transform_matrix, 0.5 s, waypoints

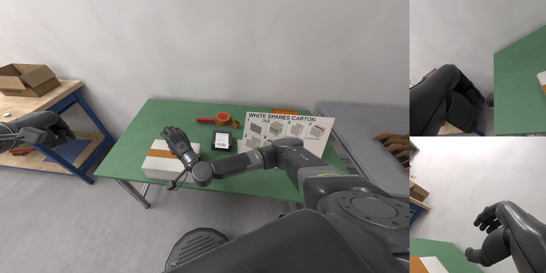R 471 -2 255, 80 29 -53, 50 17 85, 43, tips 15 18 124, 21 76 126, 4 75 125, -12 75 121, -27 76 109. L 468 267 380, 30 -5 -95, -94 16 -30, 0, tips 22 -44 81, 17 -47 124, 6 -44 74, -10 -40 66, -22 -39 60. Base. Head -20 48. Camera 67 -24 691, 63 -23 -74, -34 -94 0
right matrix: -0.335 0.503 0.797 0.471 0.942 0.175 0.286 -0.002 0.004 0.847 -0.532 0.255; gripper: 0.043; thumb: 0.015 0.018 0.124; index: 0.021 0.076 0.126; middle: 0.004 0.075 0.125; ring: -0.012 0.075 0.121; little: -0.027 0.076 0.109
left matrix: -0.170 -0.938 0.301 0.468 -0.985 0.164 -0.046 0.267 -0.006 -0.305 -0.952 0.380; gripper: 0.000; thumb: 0.022 -0.044 0.081; index: 0.017 -0.047 0.124; middle: 0.006 -0.044 0.074; ring: -0.010 -0.040 0.066; little: -0.022 -0.039 0.060
base: 0.000 0.000 0.000
head: -0.344 0.830

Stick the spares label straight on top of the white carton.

right matrix: -0.091 0.548 0.831 0.452 0.996 0.047 0.078 -0.120 0.003 0.835 -0.550 0.200; gripper: 0.027; thumb: 0.015 0.029 0.124; index: 0.021 0.066 0.125; middle: 0.004 0.068 0.125; ring: -0.012 0.069 0.121; little: -0.027 0.071 0.109
left matrix: -0.170 -0.938 0.302 0.467 -0.985 0.163 -0.046 0.267 -0.006 -0.305 -0.952 0.380; index: 0.017 -0.048 0.125; ring: -0.010 -0.040 0.067; little: -0.022 -0.039 0.059
